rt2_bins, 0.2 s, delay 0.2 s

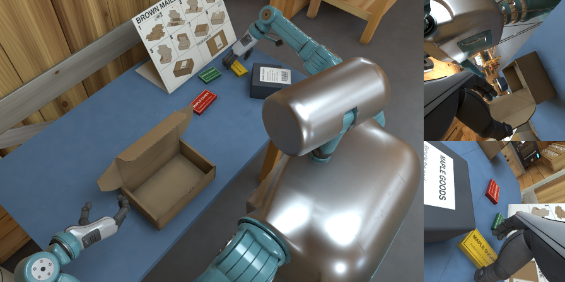R 603 -454 860, 25 -8 -97, 29 96 0, 74, tips 15 2 124, 21 91 126, 4 91 125. L 442 312 1014, 68 -60 -42, 66 75 0, 62, tips 15 -8 125, 21 -85 125, 4 -85 125. Base. Camera 25 437 1823, 35 -45 -82, -77 -64 3

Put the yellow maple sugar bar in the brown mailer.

0 128 128 122 128 128 128 96 128 130 128 128 127 128 128 126 128 128 128 128 128 128 128 90 128 128 128 128 128 128 128 128 128 128 128 128
